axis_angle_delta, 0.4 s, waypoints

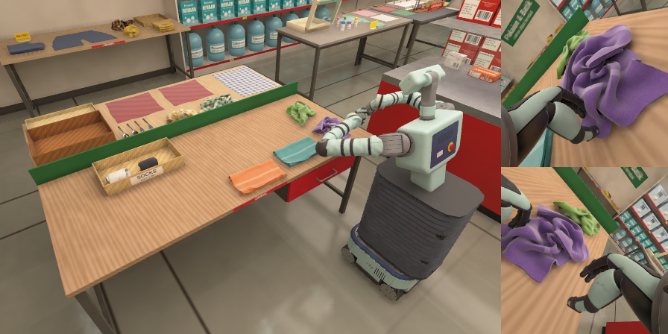R 514 -78 832, 0 0 -100, 100 1 0, 40, tips 13 13 104, 18 66 105, 3 66 105. L 533 99 764, 0 0 -100, -99 -13 0, 25, tips 13 -20 104, 18 -58 105, 4 -58 105. Base. Camera -421 1405 1814, 63 -44 -64, -58 -82 0

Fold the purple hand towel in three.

right position: 0.0 0.0 -0.1; rotation: 0.58 0.82 -0.02 0.4; gripper: 4.0; thumb: 0.0 0.0 0.0; index: 0.0 0.0 0.0
left position: 0.0 0.0 -0.5; rotation: -0.05 0.99 -0.09 0.5; gripper: 2.2; thumb: 0.0 -0.5 0.0; index: 0.0 0.2 0.0; middle: 0.0 0.0 0.0
base: 0.0 0.0 0.0
